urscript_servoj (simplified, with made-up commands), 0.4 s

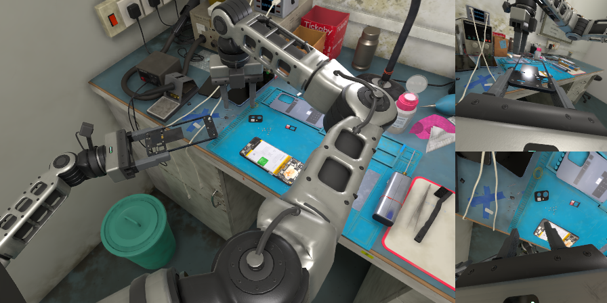R joints 78 64 -64 86 84 -104 -134, 465 -404 874, -1 0 -100, -44 -90 0, 52. L joints 54 5 -66 65 138 -48 92, 449 -195 863, -17 -99 0, -99 17 0, 73. Torso joints 285. Camera -8 -188 1353, 58 -20 -79, -44 -89 -9
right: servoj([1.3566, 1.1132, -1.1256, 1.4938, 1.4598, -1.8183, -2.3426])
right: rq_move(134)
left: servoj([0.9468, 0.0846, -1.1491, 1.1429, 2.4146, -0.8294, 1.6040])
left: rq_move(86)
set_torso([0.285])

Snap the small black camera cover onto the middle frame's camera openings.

right: servoj([1.2500, 1.1011, -1.1473, 1.3100, 1.3973, -1.6580, -2.3851])
left: rq_move(109)
